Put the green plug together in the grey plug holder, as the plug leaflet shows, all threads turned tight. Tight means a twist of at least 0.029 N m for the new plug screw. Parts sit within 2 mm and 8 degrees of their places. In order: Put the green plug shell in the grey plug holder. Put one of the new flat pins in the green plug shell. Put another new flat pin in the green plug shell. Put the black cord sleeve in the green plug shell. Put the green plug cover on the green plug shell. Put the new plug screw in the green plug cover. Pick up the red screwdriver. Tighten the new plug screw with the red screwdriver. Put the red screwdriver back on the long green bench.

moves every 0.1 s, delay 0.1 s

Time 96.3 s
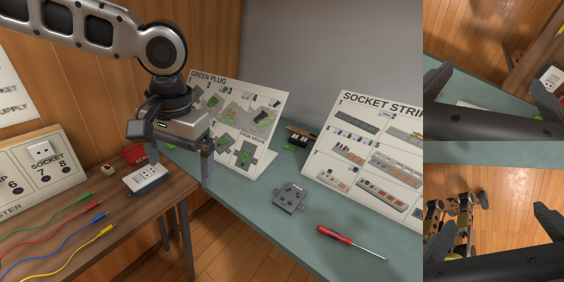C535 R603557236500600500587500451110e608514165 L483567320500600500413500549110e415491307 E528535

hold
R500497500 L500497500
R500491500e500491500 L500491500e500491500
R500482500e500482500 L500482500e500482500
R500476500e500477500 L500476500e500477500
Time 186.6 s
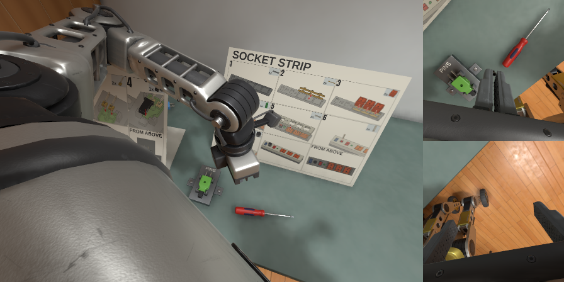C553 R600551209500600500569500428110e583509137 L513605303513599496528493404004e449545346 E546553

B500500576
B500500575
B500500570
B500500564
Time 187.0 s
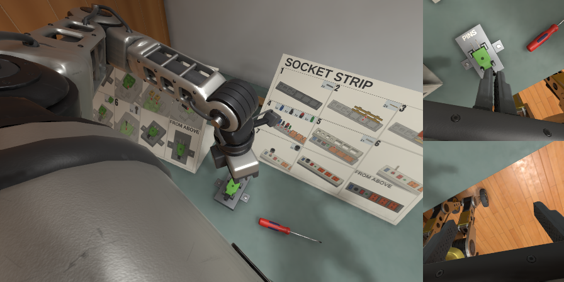C553 R600551209500600500569500428110e583509137 L513605304514599496528493404004e449544346 E546553

B500500555
B500500545
L501500499 B500500532
B500500518
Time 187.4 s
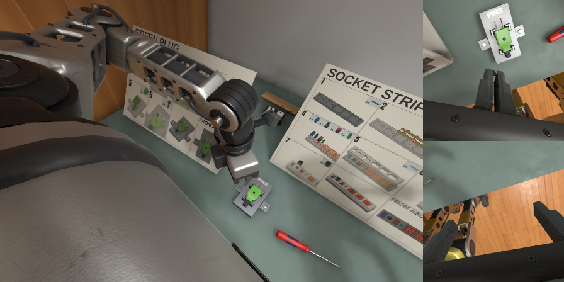C553 R600551208500600500569500428110e584509138 L513605303514599496528493404004e447544346 E546553

R500500499
hold
hold
hold
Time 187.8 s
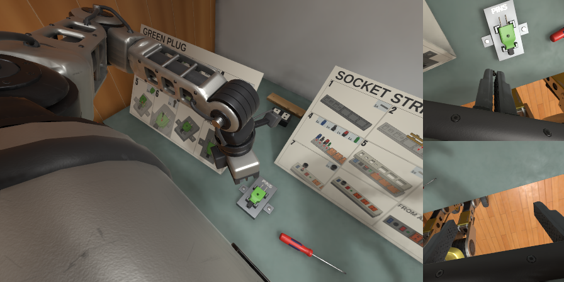C553 R600551208500600500569500428110e585509139 L513605303513599496528493404004e446545345 E546553

hold
L508508499500505500500
L516517498500512500500
L524525497500517500500
L528528497500519500500
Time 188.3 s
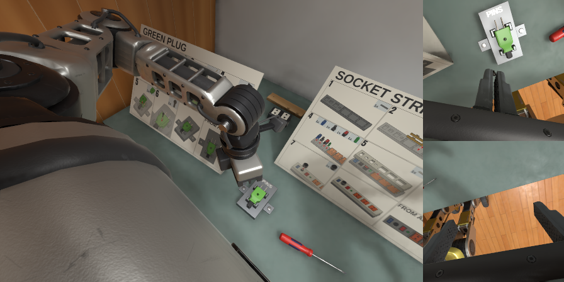C553 R600551208500600500569500428110e585509139 L517609303513599495520493402004e450547345 E546553

L525525497500517500500
L518518498500513499500
L509509500501507499500
L503503500
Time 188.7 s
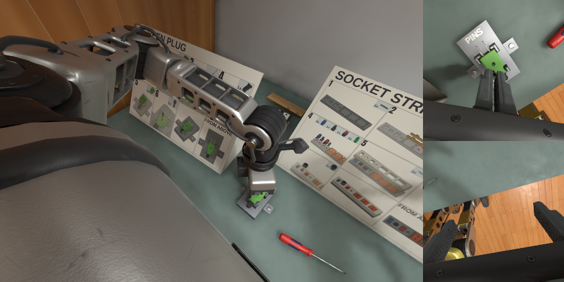C553 R600551208500600500569500428110e585509139 L527619302511599492496493400004e461552344 E546553

L500500500500500500500
hold
hold
L500504500
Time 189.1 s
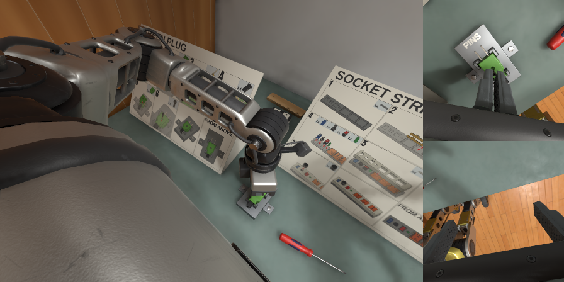C553 R600551208500600500569500428110e585509139 L528620302511599492494493400004e462553344 E546553

L500509500
L500510500
L500508500
L501504500
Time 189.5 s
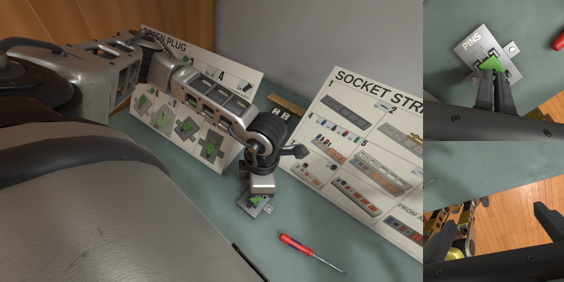C553 R600551208500600500569500428110e585509139 L527622302511599492494493400004e462554344 E546553

hold
L500501500
L499501501
L499500500
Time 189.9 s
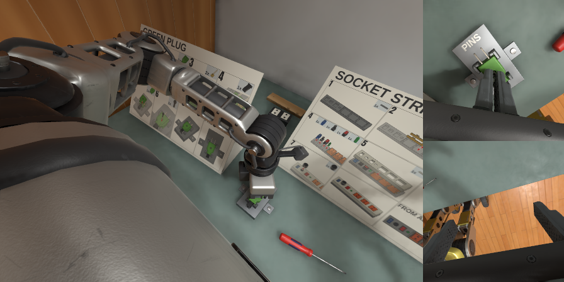C553 R600551208500600500569500428110e585509139 L528624302511599492494493400004e462554344 E546553

L499500498
L500500499
L501501500
hold
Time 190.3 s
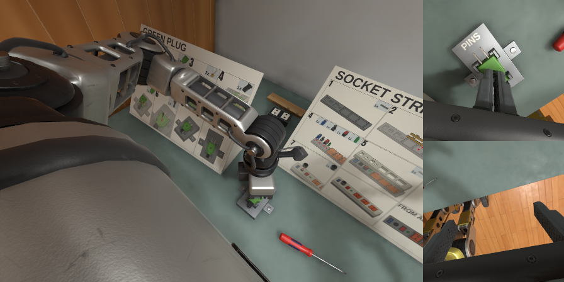C553 R600551208500600500569500428110e585509139 L527624302511599493494493400004e462555344 E546553

hold
hold
R500500500500500500485 L500501500
R500500500500500500470 L500501500500500500510
L500501500500500500507
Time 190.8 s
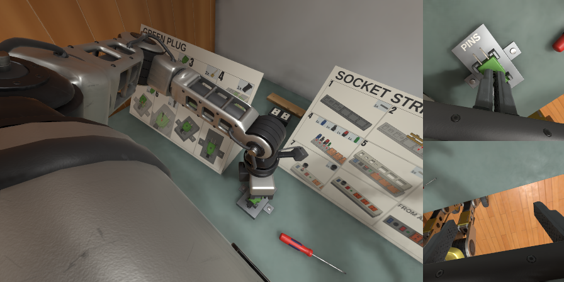C553 R600551208500600500569500428098e585509139 L528624302511599492494493400004e462555344 E546553

hold
hold
hold
hold
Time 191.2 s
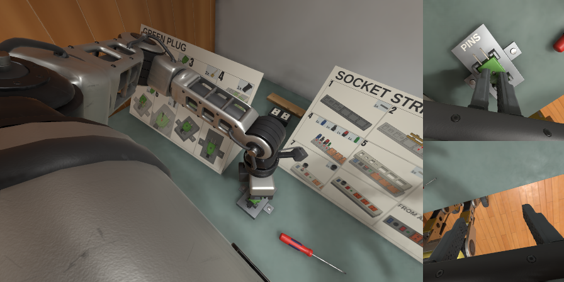C553 R600551208500600500569500428080e585509139 L528624302511599492494493400011e462555344 E546553

R500500500500500500486
L500497500
R500500500500500500476 L500495500
L500494500
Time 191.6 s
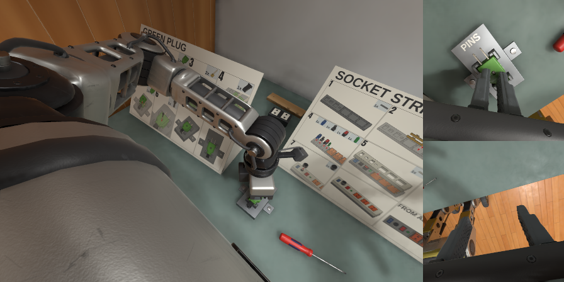C553 R600551208500600500569500428066e585509139 L528624301511599492494493400011e462555344 E546553

R500500500500500500485 L500493500
L500486501
L500478501500497500505
L500471500500484501500e502487504
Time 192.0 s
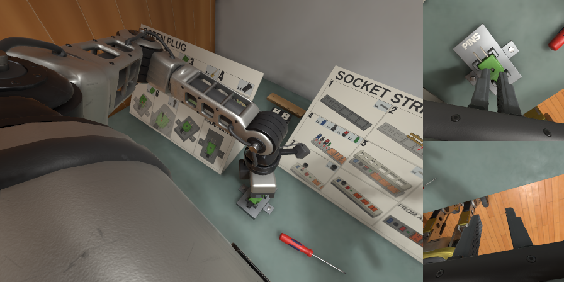C553 R600551208500600500569500428036e585509139 L528620302511599492494493400011e462553344 E546553

L501466500499470502506
L502464500498462503500
L501464501498459504505
L501464500499458504500
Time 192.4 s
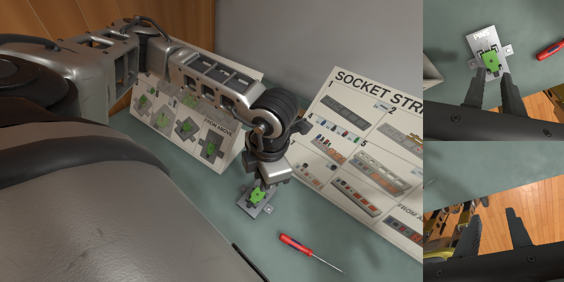C553 R600551208500600500569500428036e585509139 L528606302511599495531492405022e463549346 E546553

L501464500499458504505
L501464500499458503500e513485503
L501464500499458503500
L501464500499458504500
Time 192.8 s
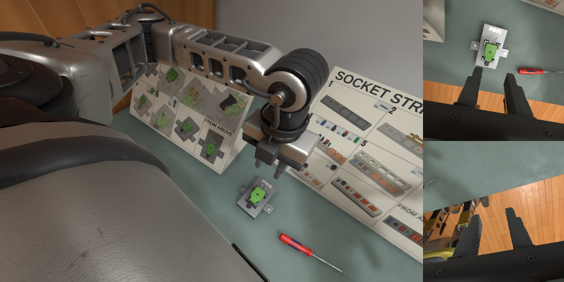C553 R600551208500600500569500428036e585509139 L528591302508600499581493441032e467544347 E546553

L501465500498459504500
L501466500499460503500e512473501
L500468500499463503500e507464502
L501475499499470502500e504467501
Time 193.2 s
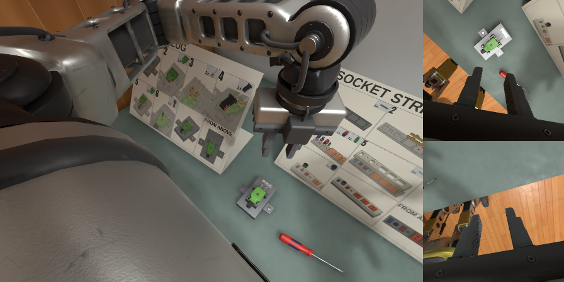C553 R600551208500600500569500428036e585510139 L528575302503600501600497498032e473535347 E546553

L500483499499479502500e503480499
L500491500499489501500e502492499
Le499498500
hold
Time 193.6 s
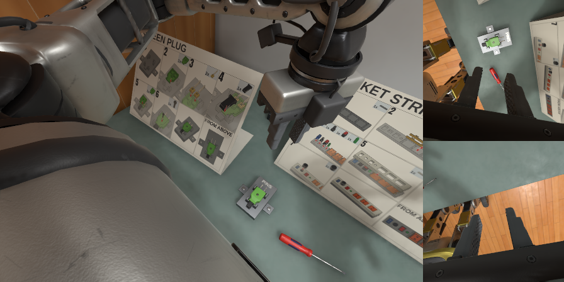C553 R600551208500600500569500428036e585510139 L529567302500600500595500530032e474526347 E546553

hold
hold
R500501500500501500500
R501504501500503501500
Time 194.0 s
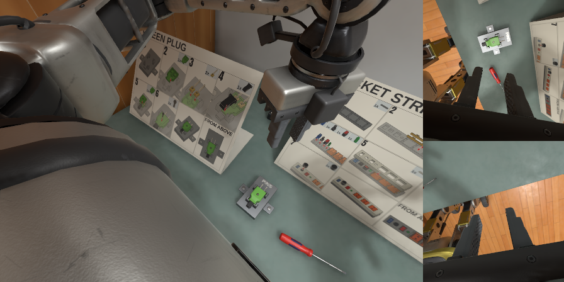C553 R600551208500600500569500428036e585510139 L529567302500600500595500530032e474525347 E546553

R503509503501506502500e505509501
R504515504501510503500e508517502
R504519506501513503500e510522503
R503524508501515504500e512528506
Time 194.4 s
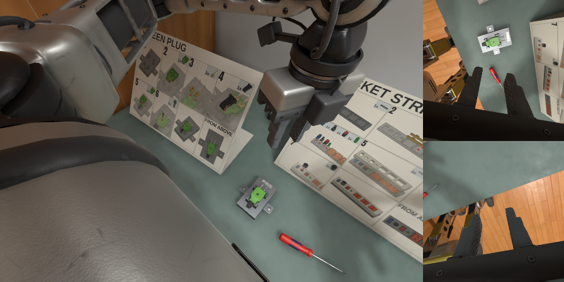C553 R602555210497600501560503420036e587513140 L529567302500600500595500530032e474525347 E546553

R502528512501518505500e513530508
R500532516500520506500e514534512
R497536519499521506500e515537516
R494539523498521506500e515541522
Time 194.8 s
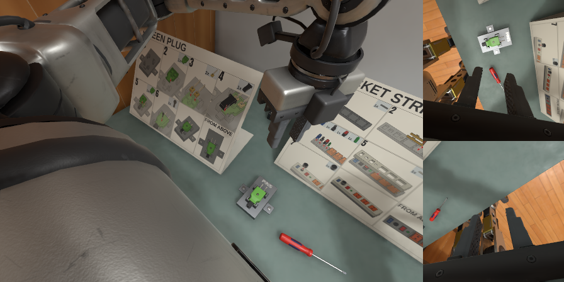C553 R602568215489599504536507407036e593526143 L529567302500600500595500530032e474526347 E546553

R490540527496521506500e515540526
R485540532495521505500e514539531
R480539535495521504500e512537536
R475538537494520503500e509538539
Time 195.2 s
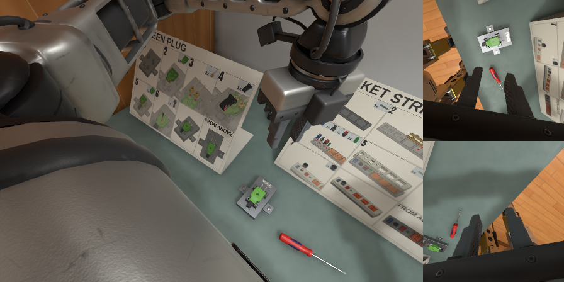C553 R597586228482598502505503400036e599544154 L529567302500600500595500530032e474526347 E546553

R471535538494518501500e507535542
R468531539494517499500e504531545
R465528538495516497500e501527546
R464524537496514496500e498524546
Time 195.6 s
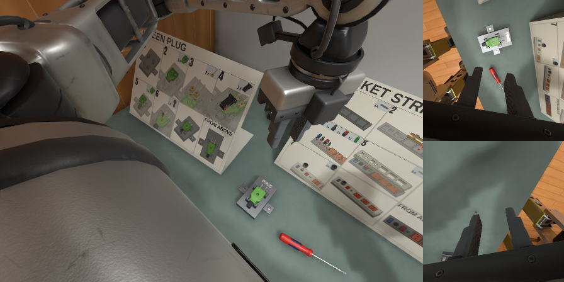C553 R584600244481598497479493403036e602559173 L529567302500600500595500530032e474526347 E546553

R464520534497513495500e496519546
R464516531498512494500e495515544
R466512528500510493500e493511541
R469509524501509493500e492509537
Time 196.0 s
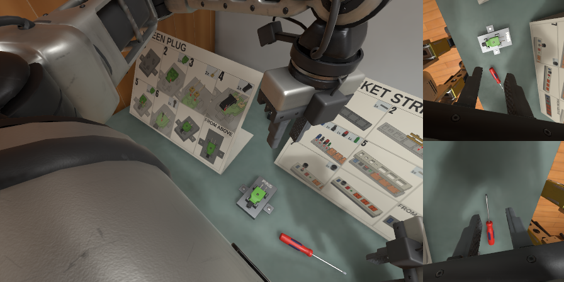C553 R569608258488599496461491408036e601567193 L529567302500600500595500530032e474525347 E546553

R472507520502508494500e492506532
R476506517502506495500e492504527
R480504514502505496500e493502522
R485502510502504497500e495501517
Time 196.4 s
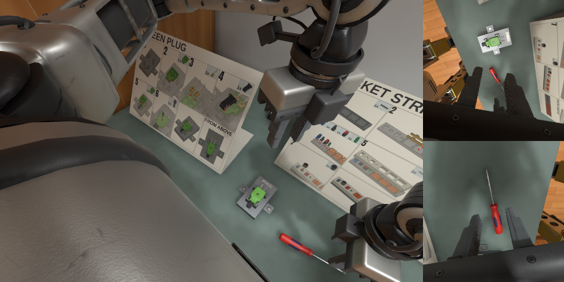C553 R558611267497600498451497413036e598571207 L529567302500600500595500530032e474526347 E546553

R491501506501502498500
R496501503501501499500
hold
hold
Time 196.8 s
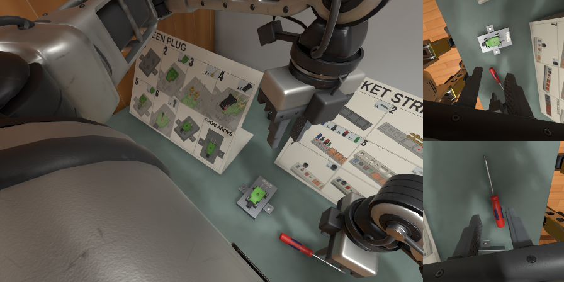C553 R554612269500600500448500415036e596571212 L529567302500600500595500530032e474525347 E546553

hold
R499510500501500502500
R498520500502500504500
R498527499502500505500
R498529499503500505500
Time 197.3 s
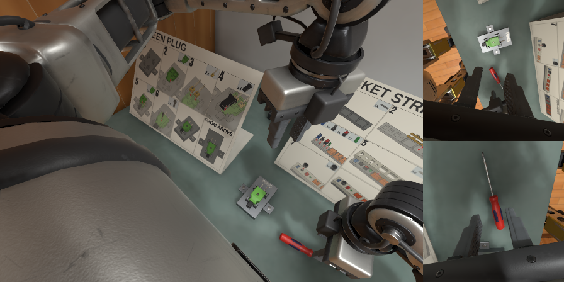C553 R554616269497600502448500415036e596572210 L529567302500600500595500530032e474525347 E546553

R498528500503500505500
R499525500503500504500
R499519500
R499514500
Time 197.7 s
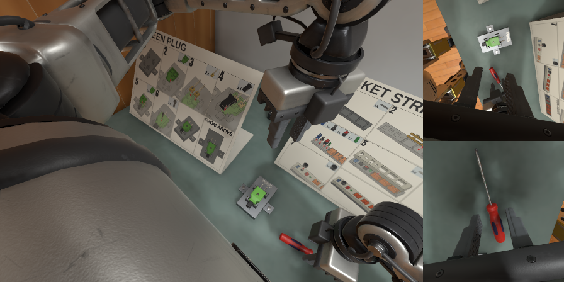C553 R553628269490599506448500415036e594576204 L529567302500600500595500530032e474525347 E546553

R500508500
hold
hold
R500499500500500500464
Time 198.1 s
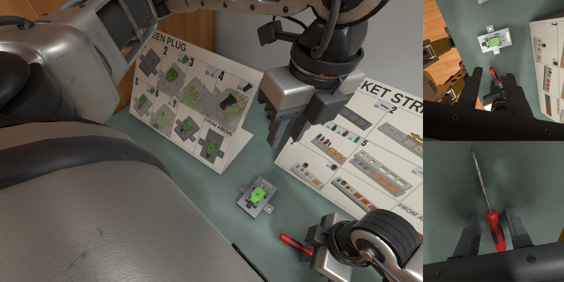C553 R553632269490599506448500415036e593577203 L529567302500600500595500530032e474525347 E546553

hold
hold
hold
R500499500
R500492500
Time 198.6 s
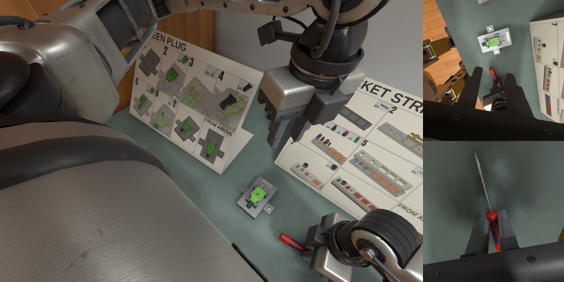C553 R553631269490599506448500415014e593577203 L529567302500600500595500530032e474525347 E546553

R500484500
R500480500
R500481500
R500488500
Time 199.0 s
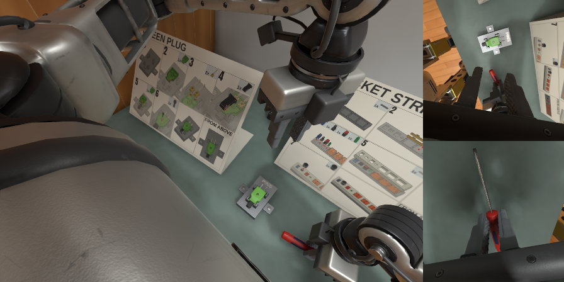C553 R553626269490599506448500415014e595575203 L529567302500600500595500530032e474525347 E546553

hold
hold
R500500500
R500498500 L500498500
R500489500 L500491500e500489499
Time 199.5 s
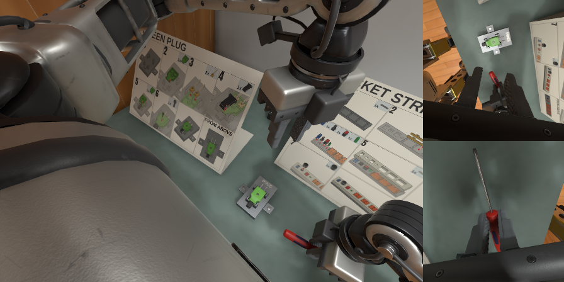C553 R553623269490599506448500415014e595574204 L529567302500600500595500530032e474525347 E546553

R500477500 L500486500e500481498
R500465501500500501500 L500497500501499500500e500490499
R498457503501500503500 L500511500e500502500
R492459509506499510500 L500512500
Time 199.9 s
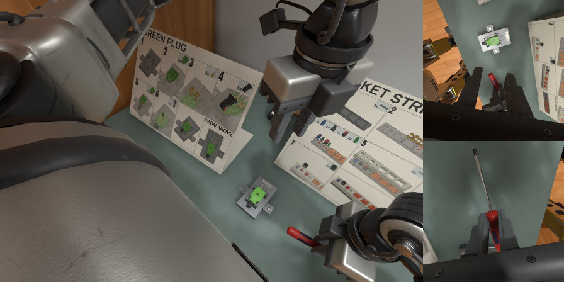C553 R553614269489599506448500415014e597572206 L529564302500600500595500531032e474521347 E546553

R486466516510499519500
R482480520513499525500
R481491523515499527500
R480495524516499528500
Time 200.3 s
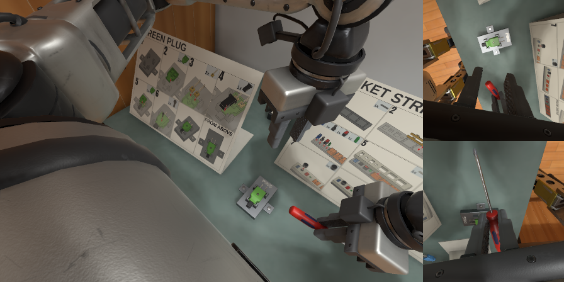C553 R548600275466592518449499414014e598571204 L529567302500600500595500531032e474522347 E546553

R481495524516499528500
R481495524516499528500e479524487
R482494523516499528500e475526492
R483493522515499527500e473526497 L500501500
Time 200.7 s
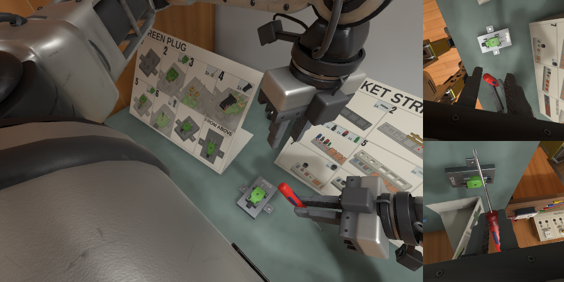C553 R539597286433564536452498413014e592579197 L529567302500600500595500531032e474522347 E546553

R483493522515499527500
R483492522515499528500
R484492521515499528500
R486494519515499526500
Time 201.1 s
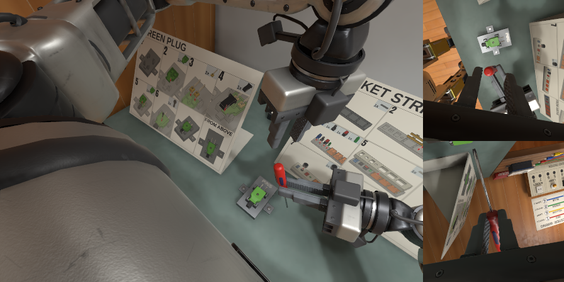C553 R532594295414523545454499411014e579590199 L529567302500600500595500531032e474522347 E546553

R488497517514500524500
R493506511509500515500
R497514504504500506500
R499512501
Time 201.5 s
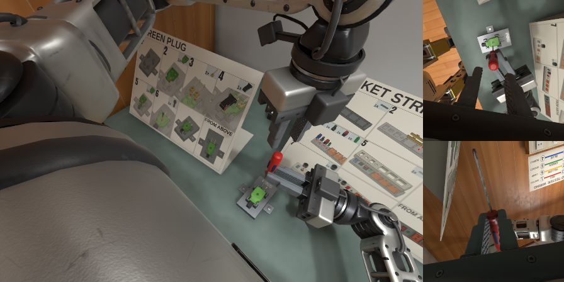C553 R528594302412485545454500411014e565596206 L529567301500600500595500531032e474522347 E546553

hold
hold
hold
L500509500
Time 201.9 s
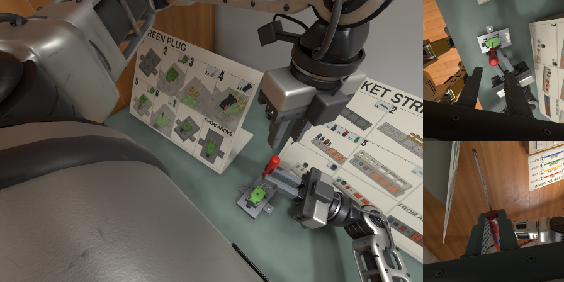C553 R527597302412484545454501411014e564597207 L529567301500600500595500531032e474522347 E546553

L500519500
L499529500
L499535500
L499538500500500499500
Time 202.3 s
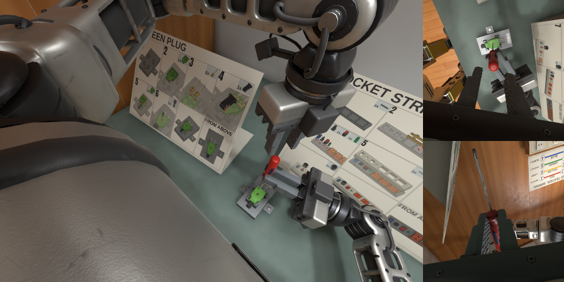C553 R527597302412484545454501411014e564597207 L529574302500600500595500531032e474526347 E546553

L500537500
L500529500
L500520500
L500511500
